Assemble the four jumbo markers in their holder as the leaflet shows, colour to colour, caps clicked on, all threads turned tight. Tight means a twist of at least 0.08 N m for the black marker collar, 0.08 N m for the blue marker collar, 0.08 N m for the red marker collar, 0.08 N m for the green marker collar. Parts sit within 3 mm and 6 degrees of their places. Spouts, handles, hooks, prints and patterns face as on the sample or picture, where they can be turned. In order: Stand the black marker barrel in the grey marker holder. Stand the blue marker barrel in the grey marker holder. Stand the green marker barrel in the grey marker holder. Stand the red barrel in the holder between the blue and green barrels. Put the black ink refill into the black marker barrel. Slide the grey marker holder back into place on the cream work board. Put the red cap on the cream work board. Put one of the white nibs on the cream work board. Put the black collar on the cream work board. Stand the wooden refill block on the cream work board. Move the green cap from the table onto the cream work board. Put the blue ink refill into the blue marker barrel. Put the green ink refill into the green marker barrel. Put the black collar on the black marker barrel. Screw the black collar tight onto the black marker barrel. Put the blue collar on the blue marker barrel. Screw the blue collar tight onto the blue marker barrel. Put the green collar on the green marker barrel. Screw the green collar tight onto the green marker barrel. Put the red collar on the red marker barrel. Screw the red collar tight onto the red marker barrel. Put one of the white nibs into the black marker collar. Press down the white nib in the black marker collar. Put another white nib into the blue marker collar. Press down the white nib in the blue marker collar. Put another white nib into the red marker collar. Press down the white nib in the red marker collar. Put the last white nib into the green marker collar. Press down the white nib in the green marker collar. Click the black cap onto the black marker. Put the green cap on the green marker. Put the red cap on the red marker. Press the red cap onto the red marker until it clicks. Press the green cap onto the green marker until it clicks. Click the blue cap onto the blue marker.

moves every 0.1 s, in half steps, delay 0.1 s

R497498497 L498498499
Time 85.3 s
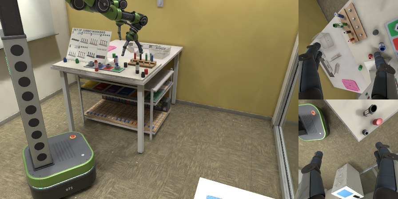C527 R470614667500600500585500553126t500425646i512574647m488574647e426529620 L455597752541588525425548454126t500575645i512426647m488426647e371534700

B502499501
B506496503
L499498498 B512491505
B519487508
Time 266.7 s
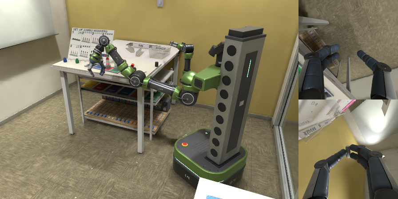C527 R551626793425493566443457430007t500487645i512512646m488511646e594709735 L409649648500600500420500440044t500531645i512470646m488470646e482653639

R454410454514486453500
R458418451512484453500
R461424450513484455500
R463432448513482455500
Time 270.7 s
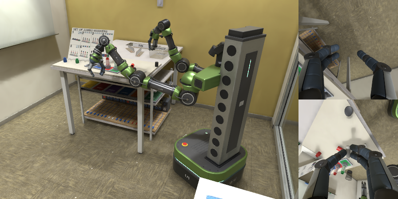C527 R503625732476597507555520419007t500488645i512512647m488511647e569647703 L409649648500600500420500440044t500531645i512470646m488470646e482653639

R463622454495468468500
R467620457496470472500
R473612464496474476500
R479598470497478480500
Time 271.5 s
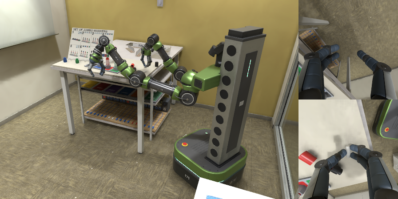C527 R495656722500600500576500435007t500488645i512512647m488511647e566663698 L409649648500600500420500440044t500531645i512470646m488470646e482653639

hold
hold
R504512499t500505498m500494497
R504526499
R502536499
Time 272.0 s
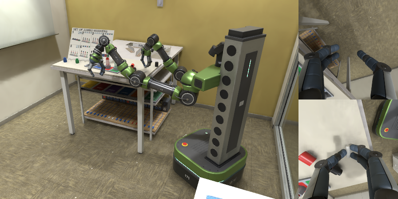C527 R495656722500600500576500436007t500488645i512512647m488511647e566664698 L409649648500600500420500440044t500531645i512470646m488470646e482653639

R502534499
R502522499
R504510499
hold
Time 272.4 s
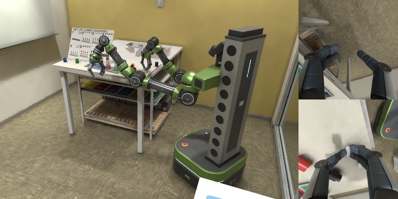C527 R495662722500600500576500436007t500488645i512512647m488511646e565669698 L409649648500600500420500440044t500531645i512470646m488470646e482653639

hold
Rm500496498
hold
Rt500503499i500498499m500498499
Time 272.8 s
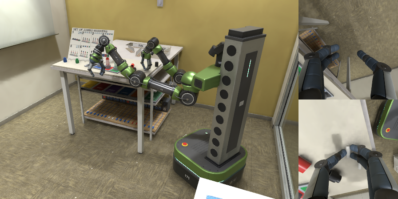C527 R495662722500600500576500436007t500488645i512512647m488511646e565670698 L409649648500600500420500440044t500531645i512470646m488470646e482653639

Rt500499500i500500501m500499500
Rt500498500i500502500m500501500
Rt500497500i500503500m500502500
Rt500496500i500504500m500504500
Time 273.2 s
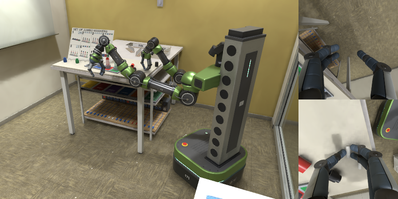C527 R495662722500600500576500436009t500486646i512513647m488512647e565670698 L409649648500600500420500440044t500531645i512470646m488470646e482653639

Rt500495500i500505500m500506500
hold
Rt500497500
Rm500502500
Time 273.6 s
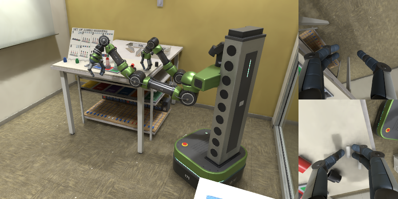C527 R495662722500600500576500436018t500482646i512517647m488517646e565670698 L409649648500600500420500440044t500531645i512470646m488470646e482653639

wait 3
R502494499
R502486499
R502474499
R502460499
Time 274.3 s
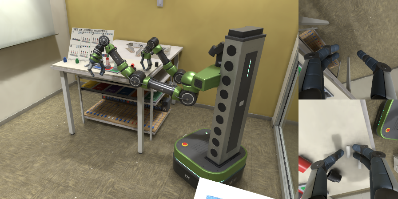C527 R495662722500600500576500436021t500480646i512519647m488518647e565669698 L409649648500600500420500440044t500531645i512470646m488470646e482653639

R502454501
R504454501
R504466501
hold
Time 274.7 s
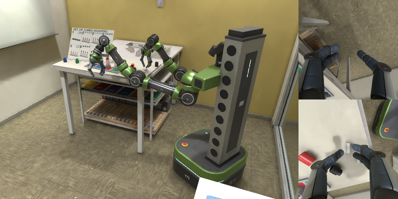C527 R495655722500600500576500436021t500480646i512519647m488518647e566662698 L409649648500600500420500440044t500531645i512470646m488470646e482653639

R502490499
hold
hold
hold
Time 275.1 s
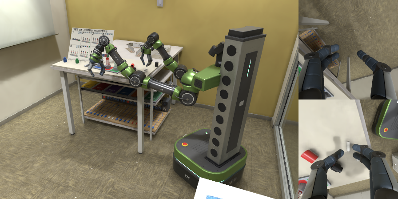C527 R495653722500600500576500436021t500480646i512519647m488518647e566660698 L409649648500600500420500440044t500531645i512470646m488470646e482653639

R514476521501508504500t500496500i500504500m500504500
R527452544502514508500
R541428567502522514500
R551418579502528516500
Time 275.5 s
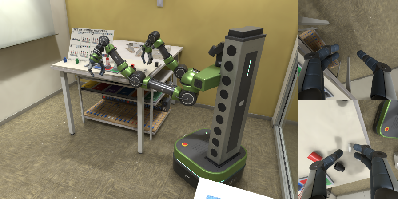C527 R497649726498600501573502432027t500477646i512521647m488521647e566659699 L409649648500600500420500440044t500531645i512470646m488470646e482653639

R558414590503532518500
R563414595505534517500
R571414599505536519500
R575416600505538519500
